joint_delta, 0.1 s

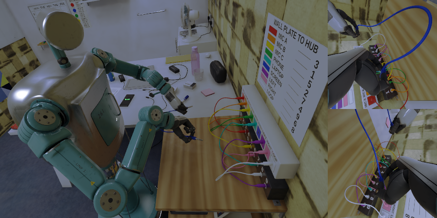R joints 46 27 -49 120 25 -82 -23, 502 -94 208, 57 -31 -76, 35 93 -12, 2, tips 18 34 106, 18 58 108, 6 45 63. L joints 41 42 -52 128 26 -72 -20, 473 144 175, 58 30 -76, -34 93 11, 2, tips 17 -34 106, 19 -58 108, 6 -45 63. Torso joints 354. Base. Camera 513 -625 778, -15 78 -60, 99 8 -15

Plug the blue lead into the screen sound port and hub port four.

R545502502422632585366498t501509496i501492496m500500500 L547525492445644592360498t501491496i501508496m500500500 B500500500
